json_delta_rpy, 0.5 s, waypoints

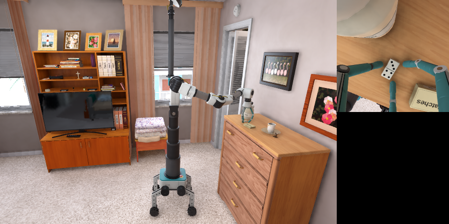R 712 -60 11, 0 0 -100, 10 -99 0, 52, tips 0 -32 199, 28 16 199, -28 16 199. Base. Camera -68 -1799 669, 1 95 -31, 100 -1 0

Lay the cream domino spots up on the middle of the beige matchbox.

{"arm": {"position": {"x": 0.3, "y": -0.1, "z": -0.8}, "grip": 0.21, "thumb": {"thumb_x": 0.0, "thumb_y": 8.6, "thumb_z": 0.0}, "index": {"index_x": -6.1, "index_y": -3.7, "index_z": 0.0}, "middle": {"middle_x": 6.3, "middle_y": -3.1, "middle_z": 0.0}}, "base": {"forward": 0.0, "left": 0.1, "turn_left": 0.0}}
